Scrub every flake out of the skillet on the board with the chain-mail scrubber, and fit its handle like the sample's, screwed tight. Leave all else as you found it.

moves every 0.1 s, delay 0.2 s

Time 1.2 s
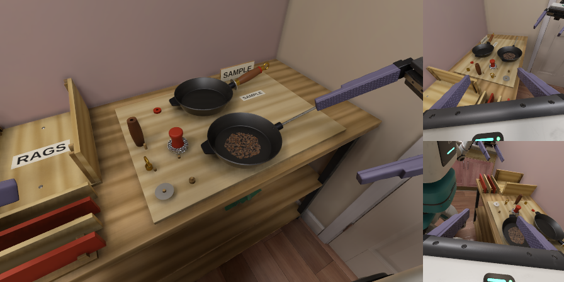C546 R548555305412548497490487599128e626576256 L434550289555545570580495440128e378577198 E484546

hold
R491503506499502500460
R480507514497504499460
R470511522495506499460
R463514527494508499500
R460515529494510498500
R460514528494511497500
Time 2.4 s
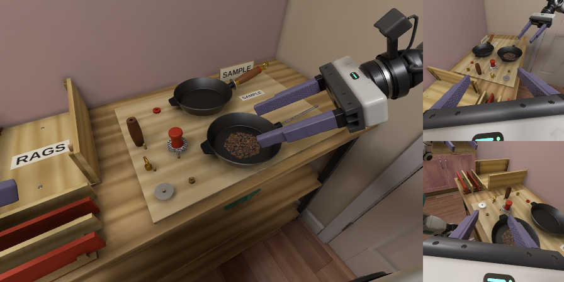C546 R521566323416554509512502599060e631549270 L434550289555545570580495441128e378577198 E484546

R479508514496508496500
R471513519494512494500
R465515522494515492500
R466515522494516491500
R469514520494516491500
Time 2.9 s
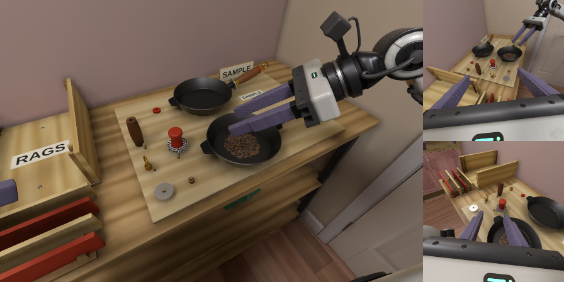C546 R508571332423561518529508595054e617561288 L434550289555546570580495441128e378577198 E484546

R471513518495516491500
R473512516495516490500
R474512515495515490500
R476512514495515490500
R477512512495515490500
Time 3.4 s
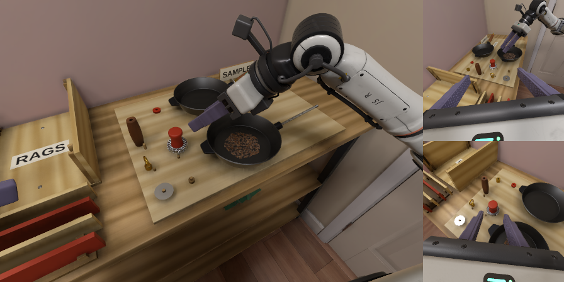C546 R492578342443576531557510582054e591563307 L434550289555546570580495441128e378577198 E484546

R478511511495515490500
R478510510495515490500
R480509509496513490500
R483508508496511492500
R489505505498508495500
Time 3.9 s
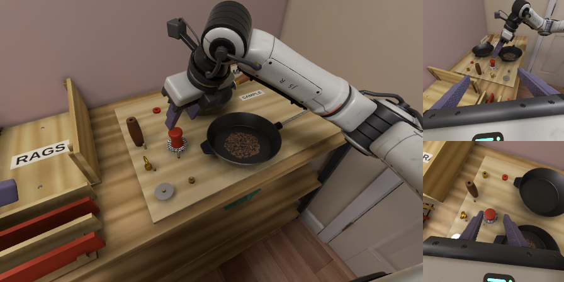C546 R479585349469588535579504561054e564558316 L434550289555546570580495441128e378577198 E484546

R495502502
hold
R500500500500500500500
hold
hold
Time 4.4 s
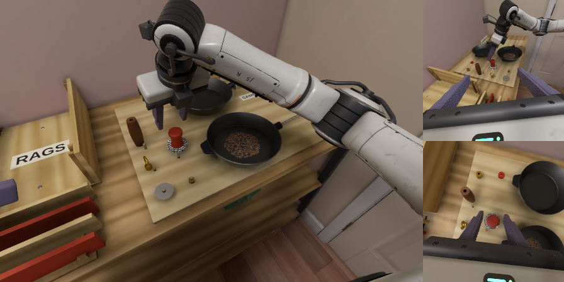C546 R475587351478591535584500554054e557556317 L434550289555545570580495441128e378577198 E484546

R501511500
R501521500
R501527500
R501528500
R501523500499500500500
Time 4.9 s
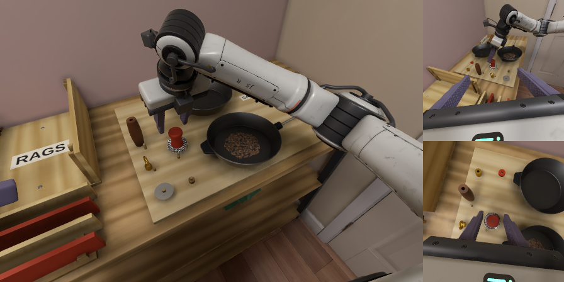C546 R475593350478591535584500554054e559560316 L434550289555545570580495441128e378577198 E484546

R500515499
R500507500
R500502500
hold
hold
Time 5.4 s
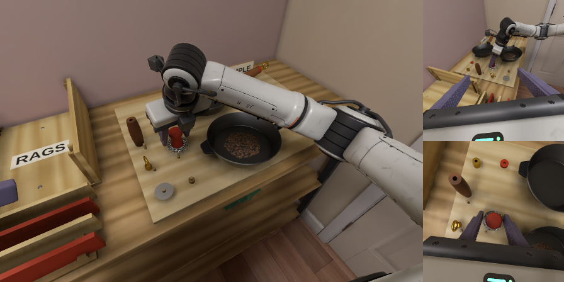C546 R475602350478592534584500554054e560563314 L434550289555545570580495441128e378577198 E484546

R500500500500500500460
R500500500500500500460
R500500500500500500460
R500500500500500500460
R500500500500500500490
R500500500500500500490
R500500500500500500490
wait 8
R500489500
R501476500
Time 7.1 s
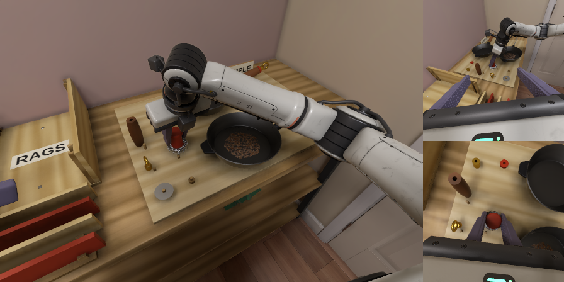C546 R476602350478592534584500554036e560563314 L434550289555545570580495441128e378577198 E484546

R504464500
R510460500
R527472501
R543489502
R551498502
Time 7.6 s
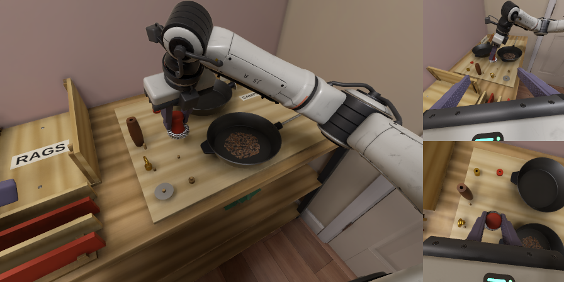C546 R482585351478591534584500554036e564556317 L434550289555545570580495440128e378577198 E484546

R551500502
R551501502
R549504501
R542514501
R533524501
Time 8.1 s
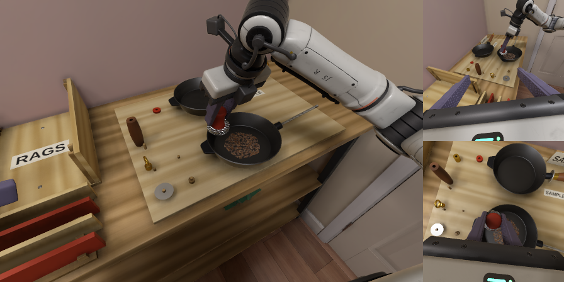C546 R509586351478591534584501554036e589557310 L434550289555545570580495440128e378577198 E484546

R523528501
R514527501
R507521500
R503513500
R501506500
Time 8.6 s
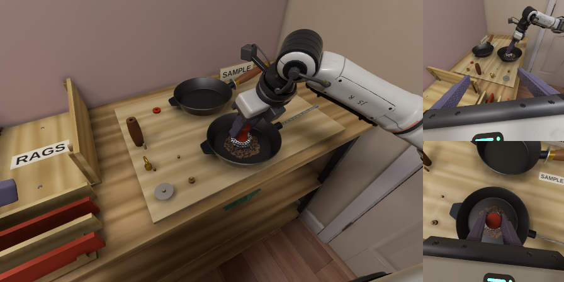C546 R521599352478592534584501554036e601562302 L434550289555545570580495440128e378577198 E484546

R500502500
hold
hold
R504503508
R506504516
R494505517
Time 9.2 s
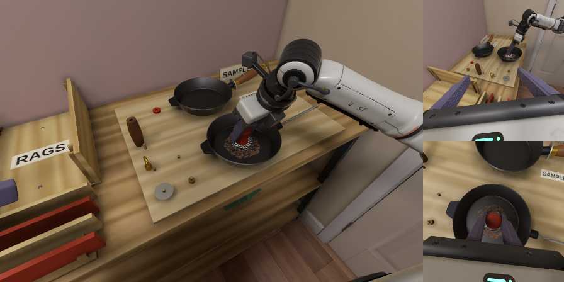C546 R522600353478591534584500554036e602562302 L434550289555545570580495440128e378577198 E484546

R479505512
R474505494
R481505475
R497505466
R514505467
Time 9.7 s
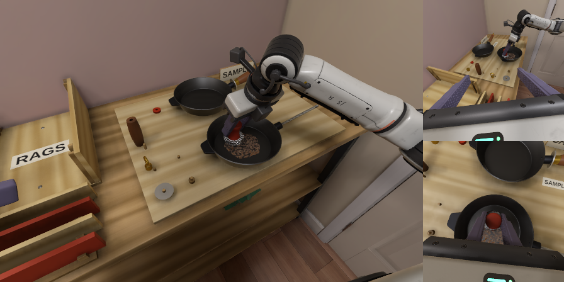C546 R514600353478591535584500553036e595563305 L434550289555545570580495441128e378577198 E484546

R528505479
R535506495
R532506514
R522506528
R504506534
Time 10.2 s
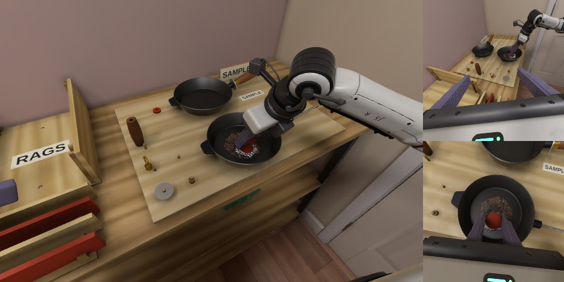C546 R526600347477591534584501554036e608561297 L434550289555545570580495440128e378577198 E484546

R486505532
R472505518
R466505503
R470505485
R479505472
